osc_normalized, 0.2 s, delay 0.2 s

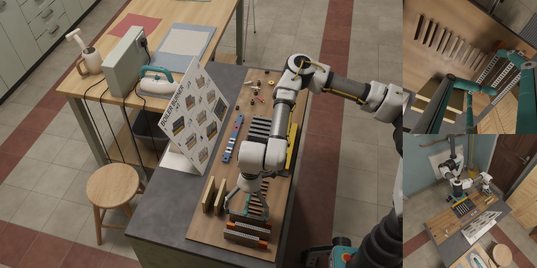R 538 63 66, 0 1 -100, 11 99 1, 121, tips 0 53 154, 65 36 202, -64 36 202. Base. Camera 486 730 1202, 19 -64 -74, -98 -20 -7

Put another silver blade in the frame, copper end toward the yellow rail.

[-0.003, -0.005, 0.175, 0.000, 0.000, 0.000, -0.22, 0.000, 0.000, 0.000, 0.000, 0.000, 0.000, 0.000, 0.000, 0.000, 0.000, 0.000, 0.000]
